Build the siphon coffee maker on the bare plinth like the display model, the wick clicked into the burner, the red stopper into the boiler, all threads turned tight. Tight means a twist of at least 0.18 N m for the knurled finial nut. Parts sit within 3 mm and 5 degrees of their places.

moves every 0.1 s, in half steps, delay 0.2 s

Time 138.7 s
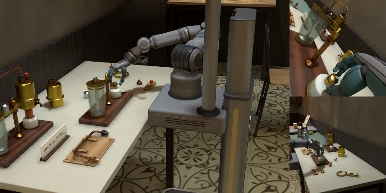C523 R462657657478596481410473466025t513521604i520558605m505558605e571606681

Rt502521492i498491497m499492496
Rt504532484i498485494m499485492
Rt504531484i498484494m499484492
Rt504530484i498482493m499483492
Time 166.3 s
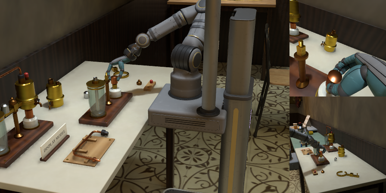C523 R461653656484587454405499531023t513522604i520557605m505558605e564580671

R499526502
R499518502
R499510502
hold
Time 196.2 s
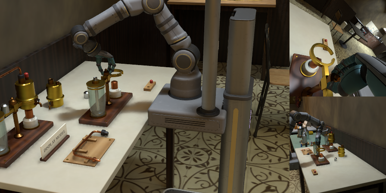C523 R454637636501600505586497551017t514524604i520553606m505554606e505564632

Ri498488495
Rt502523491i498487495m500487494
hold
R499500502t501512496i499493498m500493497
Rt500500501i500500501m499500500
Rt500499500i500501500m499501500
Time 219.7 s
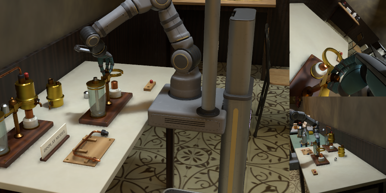C523 R454637635500600504563497578016t513525604i521553606m505554605e508563635

hold
hold
R502498501500504500500
hold
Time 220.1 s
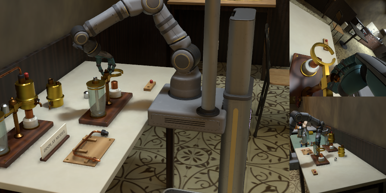C523 R454637635501600504584497554016t513525604i520553606m505554605e504564635

hold
Rt502520493i498488496m500490496
Rt501507498i499496499m500497499
Rt500499500i500501500m500501500
Rt500499500i499502500
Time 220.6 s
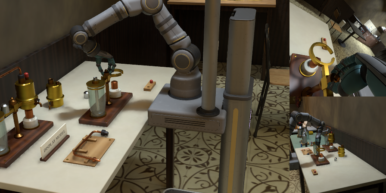C523 R454637635502600504585496552018t513523604i521553606m505555605e504565635

Rt500499500i500502500m500502500
Rt500499500i500502500m500502500
Rt500495500i500507500m500506500
Rt500491500i500512499m500509500
Rt500492500i499509499m500506500
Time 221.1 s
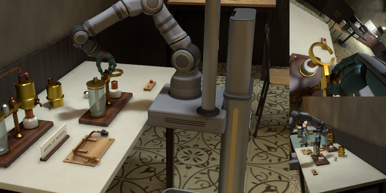C523 R454637635501600504585497552024t513521604i521557606m505558605e504564635

Rt500496500i499504499
Ri499500500m500501500
hold
R501500503500498500500
R501500503500484500500
R501500503500464500500
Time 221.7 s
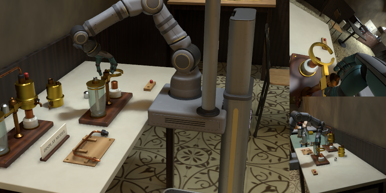C523 R454637635501600504585497552038t513514604i520565605m505565605e504564635

R500500500499436502500
R500500500500412500500
R500498500500394500500
R502498501500384500500
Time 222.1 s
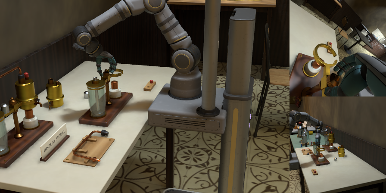C523 R454637636500600504573497569038t513514604i520565605m505565605e506563634

R502498501500380500500
R502498501500378500500
R502498501500380500500
R502498501501382498500
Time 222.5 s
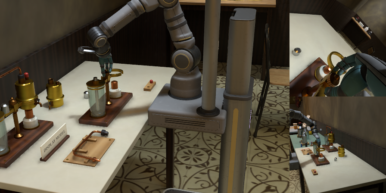C523 R454637635497600503510497599038t513514604i520565605m505565605e523556627

R501500503501390498500
R501500503500396500500
R499500502500406500500
R499498502499414502500
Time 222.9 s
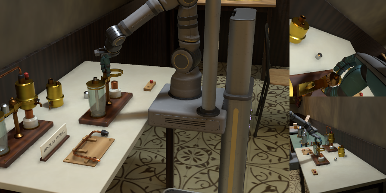C523 R455637635497600502456497590038t513514604i520565605m505565605e537554621

R499498502500424500500
R499498502500430500500
R499500502500436500500
R499500502500440500500
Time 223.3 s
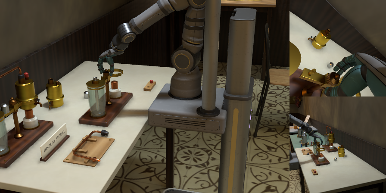C523 R455637635496600499418497557038t513514604i520565605m505565605e549555619

R498500504500444500500
R498500504500446500500
R498500504500448500500
R499500502500448500500
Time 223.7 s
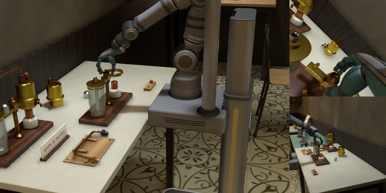C523 R455637635496600498405497531038t513514604i520565605m505565605e551555623

R499500502500446500500
R499500502500444500500
R498500504500438500500
R500500504500432500500
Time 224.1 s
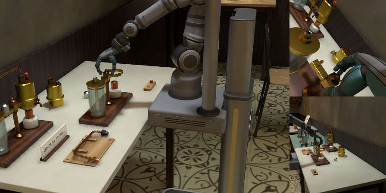C523 R455637635497600497400497503038t513514604i520565605m505565605e552555632

R500500504501420498500e481526598
R498500504501410498500
R498500504500396500500
R498502504500386500500
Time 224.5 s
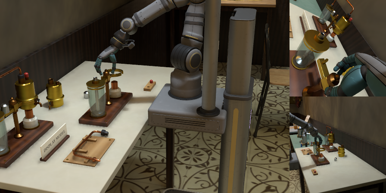C523 R455636636498600496408497460038t513514604i520565605m505565605e550559649

R499504502500380500500
R499504502501378498500
R499504502501376498500
R499502502501376498500
